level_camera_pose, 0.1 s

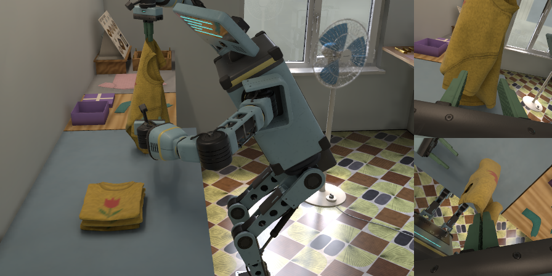R -229 364 1821, 0 100 0, -85 0 53, 2. L -215 647 1660, -5 9 99, 100 1 5, 51. Base. Camera 853, 0 40 92, 100 0 0
R443591705500600500415500553002 L446662665495509599600501505051 B500500500

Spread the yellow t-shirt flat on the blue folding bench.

R443591705500600500423500564003
